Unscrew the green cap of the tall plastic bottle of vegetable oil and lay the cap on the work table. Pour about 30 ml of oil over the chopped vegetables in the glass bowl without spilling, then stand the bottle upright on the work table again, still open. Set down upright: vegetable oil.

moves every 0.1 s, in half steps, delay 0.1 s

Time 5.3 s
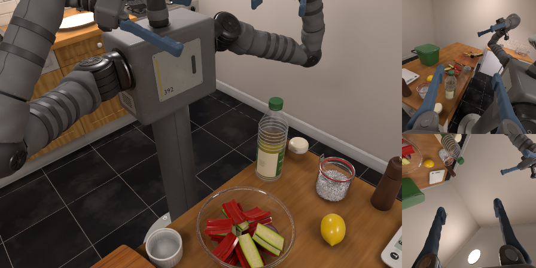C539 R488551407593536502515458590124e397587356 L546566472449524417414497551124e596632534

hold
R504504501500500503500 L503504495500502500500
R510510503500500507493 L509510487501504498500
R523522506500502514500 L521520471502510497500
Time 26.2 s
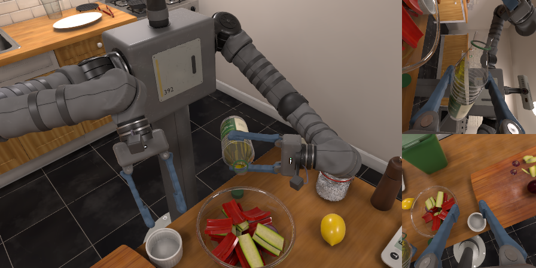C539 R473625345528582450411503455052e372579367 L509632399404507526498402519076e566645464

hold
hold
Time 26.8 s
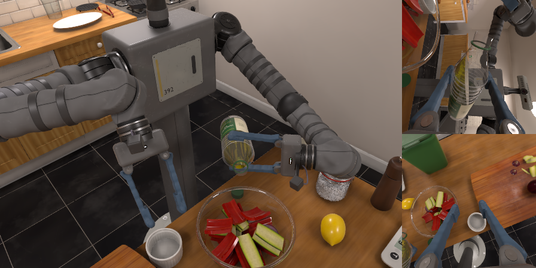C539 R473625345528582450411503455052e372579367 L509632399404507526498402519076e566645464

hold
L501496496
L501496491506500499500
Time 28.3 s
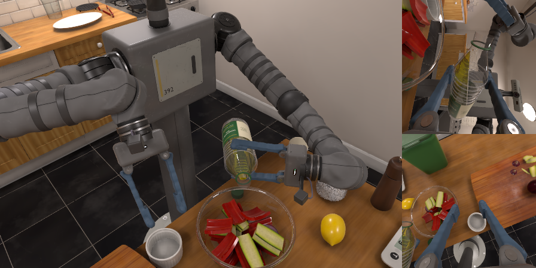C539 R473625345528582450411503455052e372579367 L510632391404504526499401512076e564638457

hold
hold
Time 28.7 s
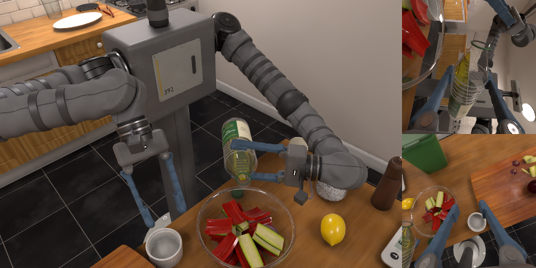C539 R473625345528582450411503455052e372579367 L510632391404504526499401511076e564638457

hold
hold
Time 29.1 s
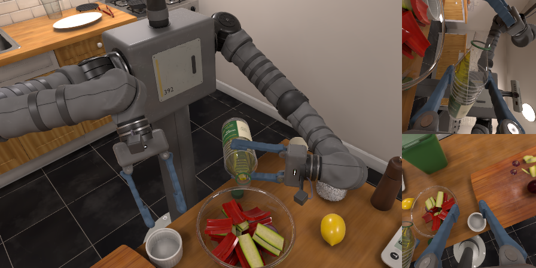C539 R473625345528582450411503455052e372579367 L510632391404504526499401511076e564638457

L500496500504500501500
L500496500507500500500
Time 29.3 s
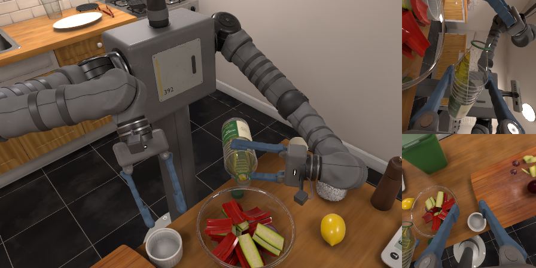C539 R473625345528582450411503455052e372579367 L510632391404504526499401511076e564638457

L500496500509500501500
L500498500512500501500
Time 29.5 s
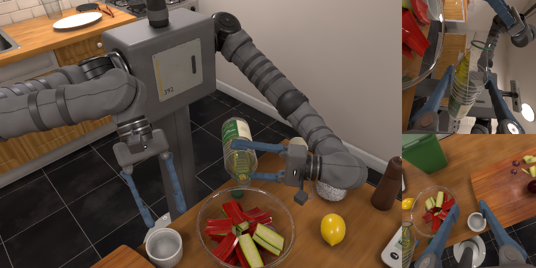C539 R473625345528582450411503455052e372579367 L510632391404504526499401510076e564639457

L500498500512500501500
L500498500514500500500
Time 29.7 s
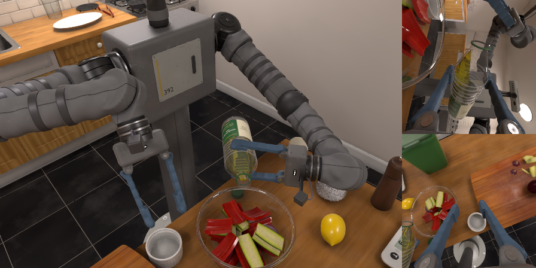C539 R473625345528582450411503455052e372579367 L510632391404503526499400508076e563639457

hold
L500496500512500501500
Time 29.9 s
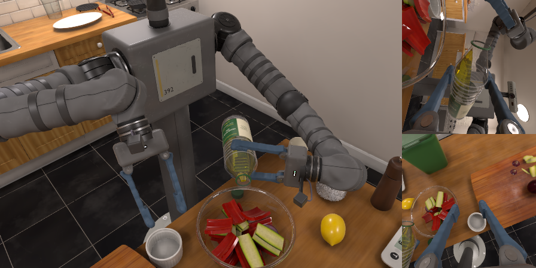C539 R473625345528582450411503455052e372579367 L510632391404502526499400505076e563639457

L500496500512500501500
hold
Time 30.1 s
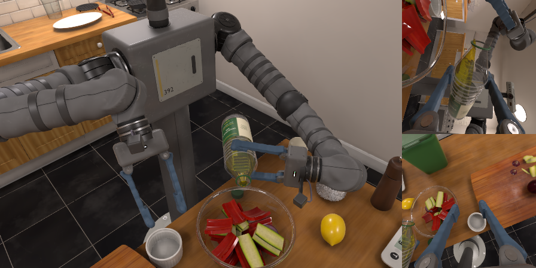C539 R473625345528582450411503455052e372579367 L510631391404501527500400502076e563639457

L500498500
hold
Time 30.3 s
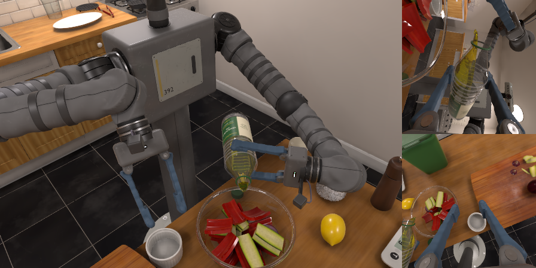C539 R473625345528582450411503455052e372579367 L510631391404500527500400501076e563639457

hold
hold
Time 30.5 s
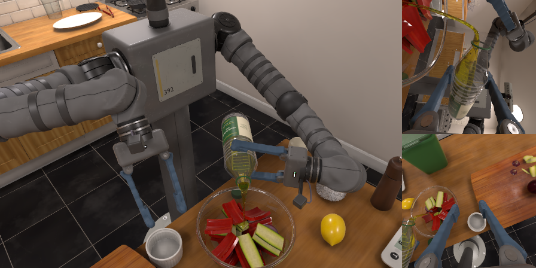C539 R473625345528582450411503455052e372579367 L510631391404500527500400501076e563639457

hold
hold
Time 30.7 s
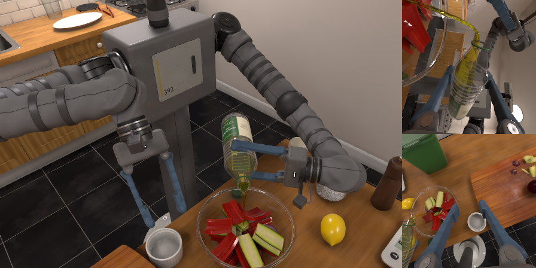C539 R473625345528582450411503455052e372579367 L510632391404500527500400501076e563639457

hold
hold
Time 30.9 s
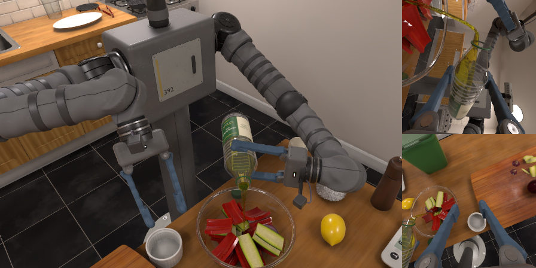C539 R473625345528582450411503455052e372579367 L510632391404500527500400501076e563639457

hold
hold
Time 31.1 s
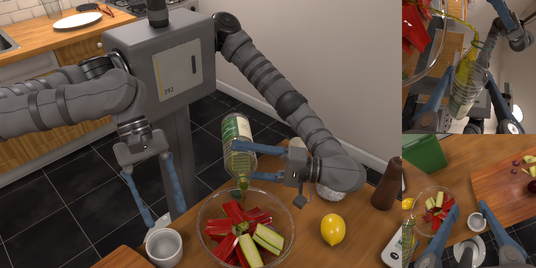C539 R473625345528582450411503455052e372579367 L510632391404500527500400501076e563639457

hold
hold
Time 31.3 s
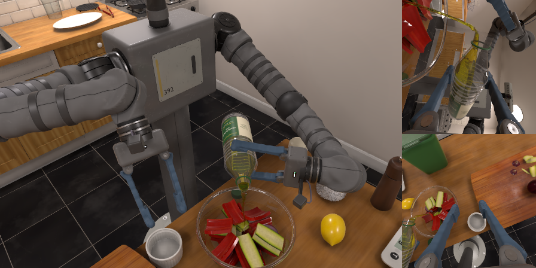C539 R473625345528582450411503455052e372579367 L510632391404500527500400501076e563639457

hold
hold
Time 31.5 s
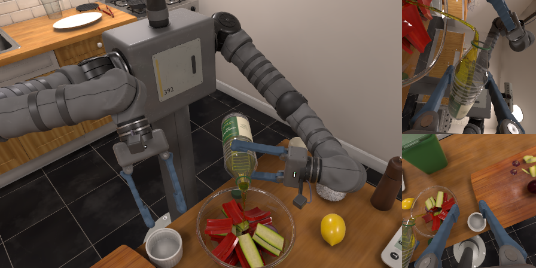C539 R473625345528582450411503455052e372579367 L510632391404500527500400501076e563639457

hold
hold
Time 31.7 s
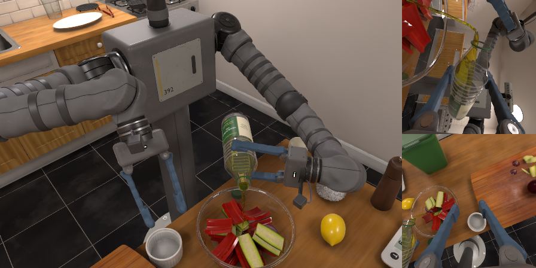C539 R473625345528582450411503455052e372579367 L510631391404500527500400501076e563639457

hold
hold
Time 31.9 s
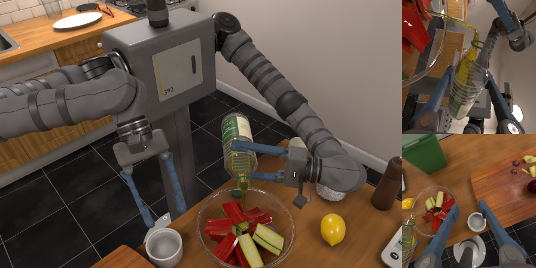C539 R473625345528582450411503455052e372579367 L510631391404500527500400501076e563639457

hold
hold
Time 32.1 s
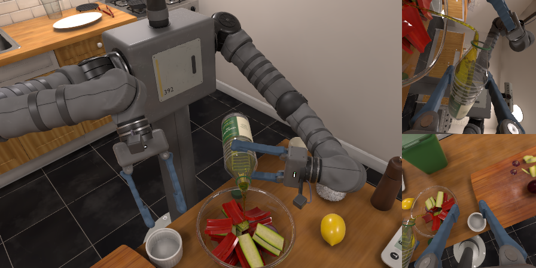C539 R473625345528582450411503455052e372579367 L510631391404500527500400501076e563639457

L503498502500500500500
L505498506494498498500
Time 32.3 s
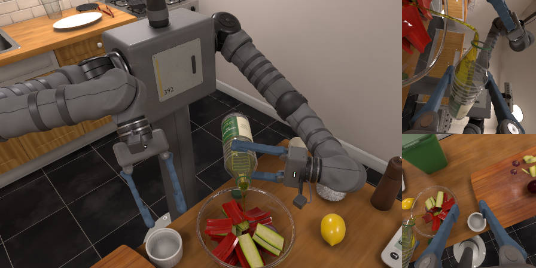C539 R473625345528582450411503455052e372579367 L510632391404500527500400501076e563639457

L511496513486496495500
L516496519477494494500
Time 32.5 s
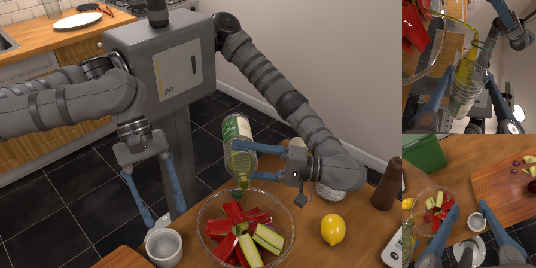C539 R473625345528582450411503455052e372579367 L511631392403502526499400505076e564640458

L523496523470492494500e526518536
L526496528464492492500e529520542
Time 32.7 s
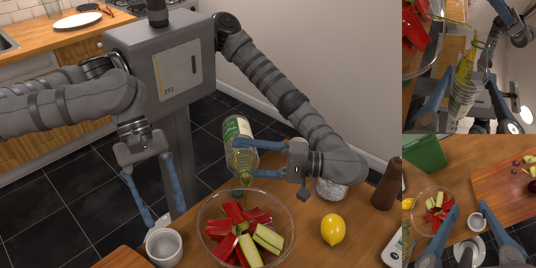C539 R473625345528582450411503455052e372579367 L512631394403506523497401513076e566641461

L528494530461492492500
L530494531460492491500
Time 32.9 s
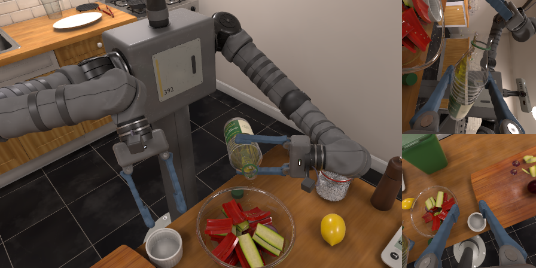C539 R473625345528582450411503455052e372579367 L514631396403511519494403525076e569643464

L530494531460490491500
L530494531460490491500
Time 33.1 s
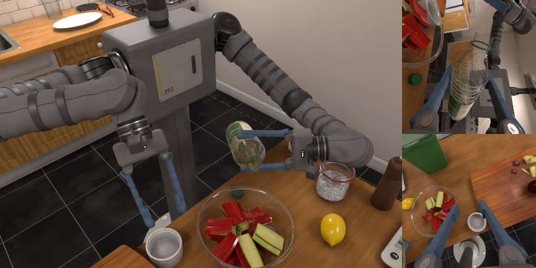C539 R473625345528582450411503455052e372579367 L517631399402516515490407537076e571644468

L528492532459490493500
L528494532459490493500
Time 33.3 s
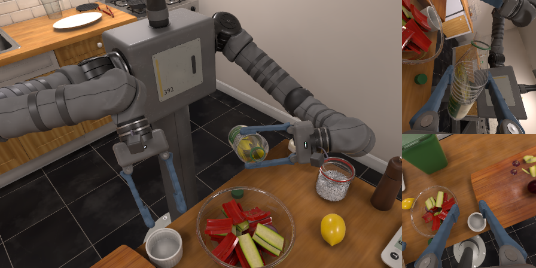C539 R473625345528582450411503455052e372579367 L519630401403520510487413547076e574646473

L530494531459490493500
L530494531458490490500
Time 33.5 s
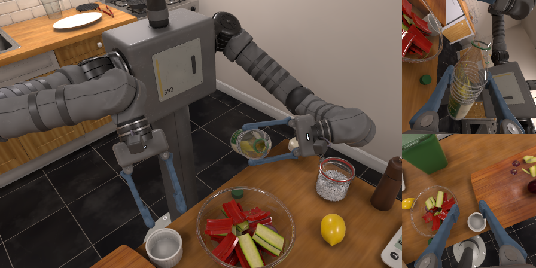C539 R473625345528582450411503455052e372579367 L521630404403523504483420558076e576648478

L530492531458490490500
L530492531458490490500e514522556
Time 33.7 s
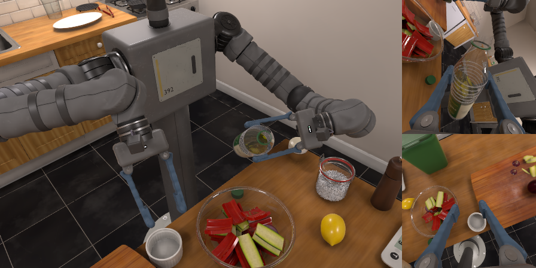C539 R473625345528582450411503455052e372579367 L523630406404526498479429567076e578649482

L530492531459490493500
L530494531459492493500
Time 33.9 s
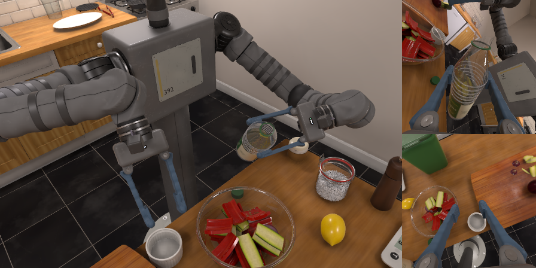C539 R473625345528582450411503455052e372579367 L526629408404528491475438574076e579651487

L530494531457492492500
L530492531458490490500
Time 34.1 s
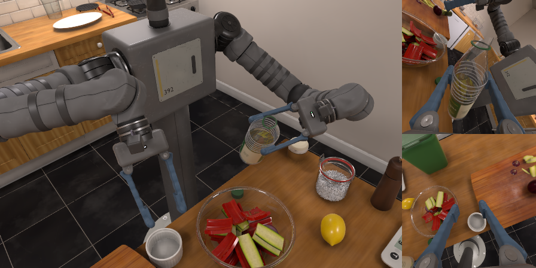C539 R473625345528582450411503455052e372579367 L528629411405529485472448581076e579653492

L530492531458490490500
L530492531457490492500
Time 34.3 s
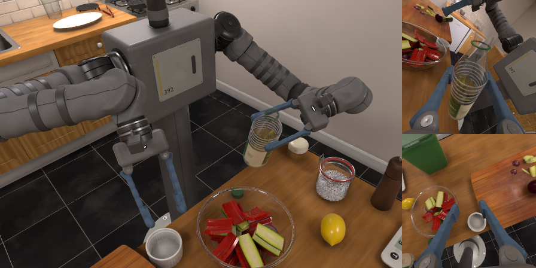C539 R473625345528582450411503455052e372579367 L530629413407529478467460586076e580654497

L530494531457490492500
L528496530460492491500
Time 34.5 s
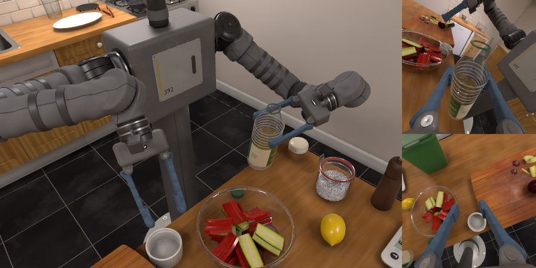C539 R473625345528582450411503455052e372579367 L533628415408529472464472589076e580656502

L524500525466492493500
L521506519472494495500
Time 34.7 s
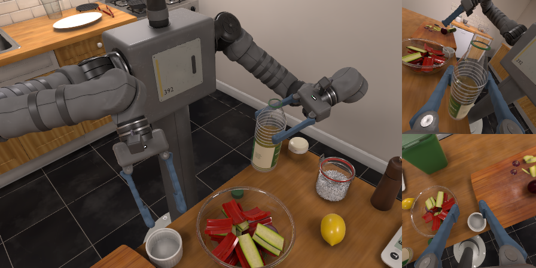C539 R473625345528582450411503455052e372579367 L535628418410528467461482590075e580658507

L512510514481496496500
L509510509487498498500
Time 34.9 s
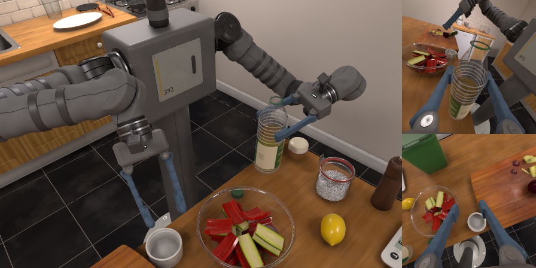C539 R473625345528582450411503455052e372579367 L536629419411526463459489591075e579659510

hold
hold
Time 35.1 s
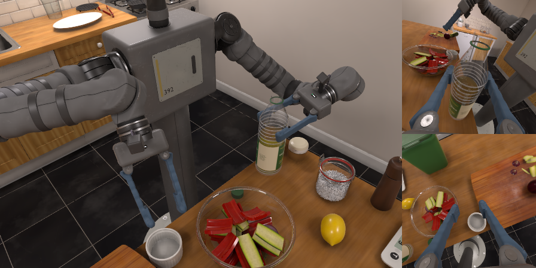C539 R473625345528582450411503455052e372579367 L537630419411526463459491591075e579660511

L500500500498500499500
hold
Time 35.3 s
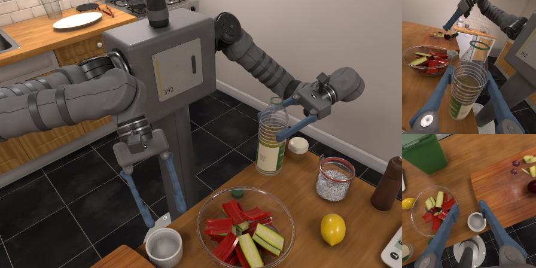C539 R473625345528582450411503455052e372579367 L537630419411525462459492591075e579660511

hold
hold
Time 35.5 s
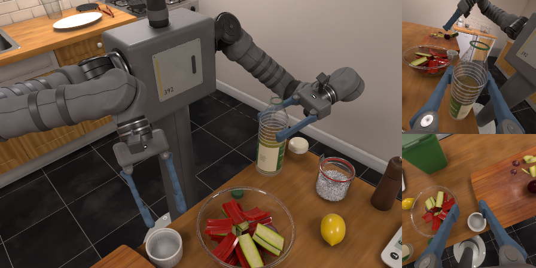C539 R473625345528582450411503455052e372579367 L537630419411526462459492591075e579660511

L502500501e493508500
L502504501498500499500e492508501
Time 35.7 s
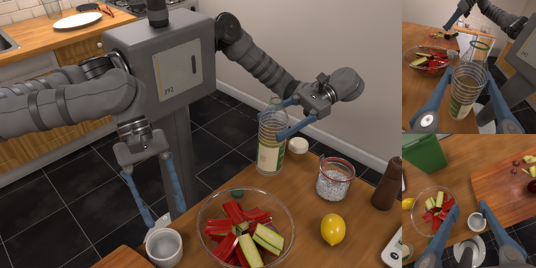C539 R473625345528582450411503455052e372579367 L537630419411526462459492591075e579660511

L502510501e492510504
L500516500e494508508
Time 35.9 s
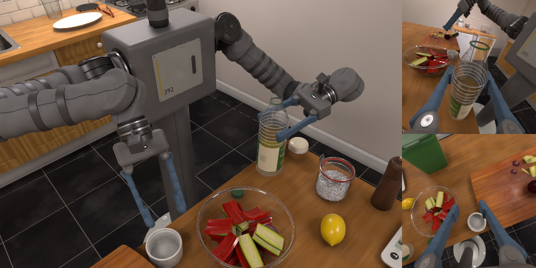C539 R473625345528582450411503455052e372579367 L537631420411526462459493591075e578661511

L500518500498500499500e495506511
L499520502
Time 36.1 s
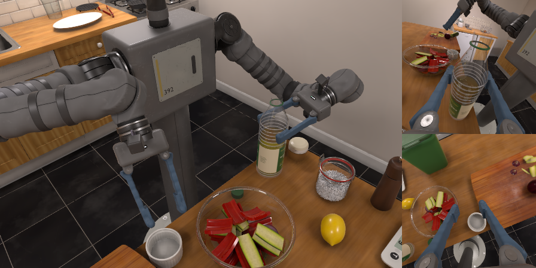C539 R473625345528582450411503455052e372579367 L537633419411526462459493591075e577662512

L500516503
L502512501
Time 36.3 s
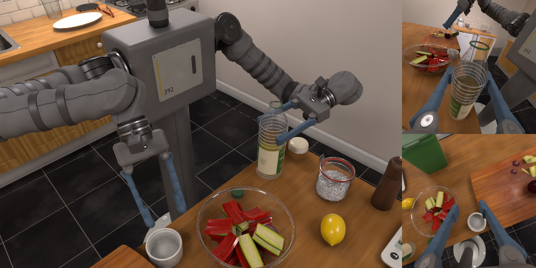C539 R473625345528582450411503455052e372579367 L537634420411526462459494591075e577662513

hold
hold
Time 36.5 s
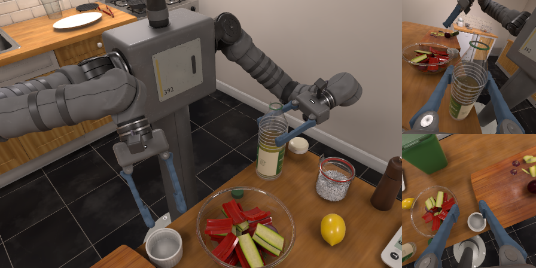C539 R473625345528582450411503455052e372579367 L537635420411526462459494591075e577662513

hold
hold
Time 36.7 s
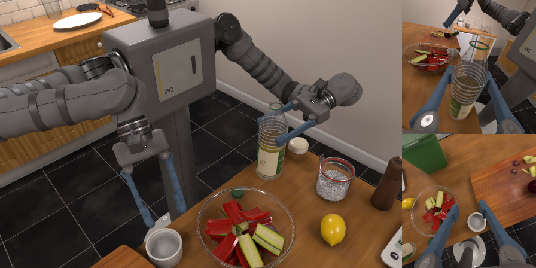C539 R473625345528582450411503455052e372579367 L537635420411525462459494591075e577662513

L500498500
hold
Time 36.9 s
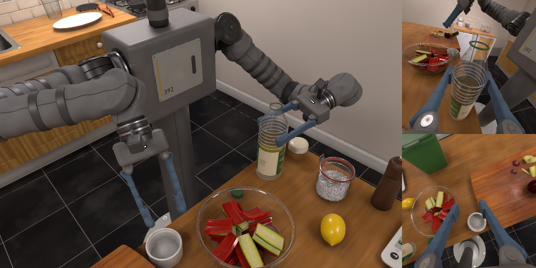C539 R473625345528582450411503455052e372579367 L537635420411525462459494591075e577662513

hold
L500498500500500500500
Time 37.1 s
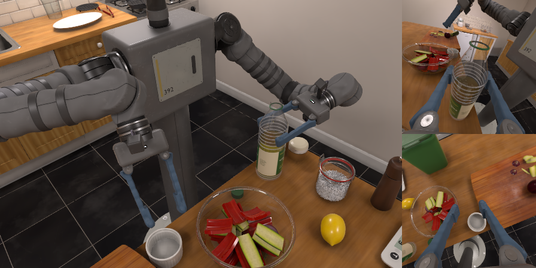C539 R473625345528582450411503455052e372579367 L537635420411526462459494591075e577662513

hold
hold
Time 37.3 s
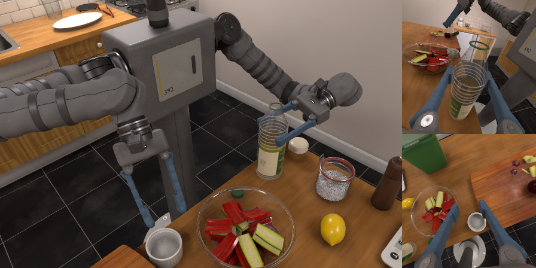C539 R473625345528582450411503455052e372579367 L537635420411526462459493591075e577662513

hold
hold
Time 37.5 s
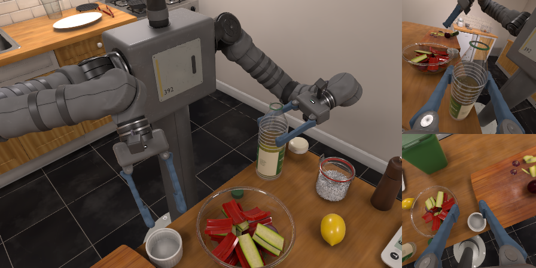C539 R473625345528582450411503455052e372579367 L537635420411526462459493591075e577662513

hold
L500500500500500500510
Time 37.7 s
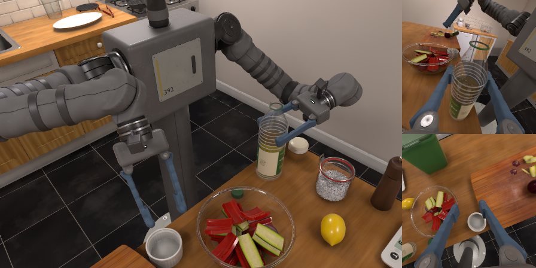C539 R473625345528582450411503455052e372579367 L537635420411526462459493591075e577662513

hold
L500500500500500500512
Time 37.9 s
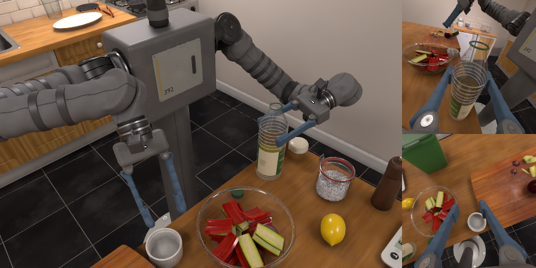C539 R473625345528582450411503455052e372579367 L537635420411526462459493591075e577662513

hold
hold
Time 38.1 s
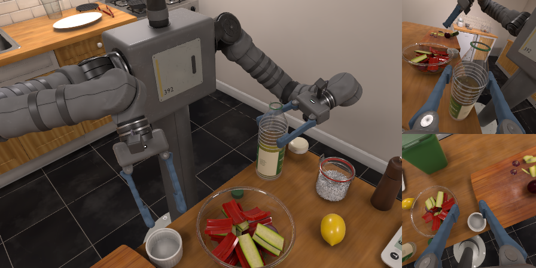C539 R473625345528582450411503455052e372579367 L537635420411525462459494591087e577662513

hold
L500502500500500500513
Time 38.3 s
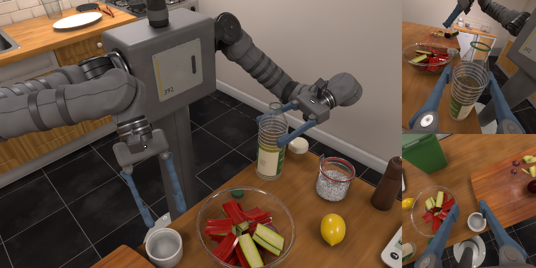C539 R473625345528582450411503455052e372579367 L537635420411526462459494591087e577662513

L502502501
L509504504498500499508
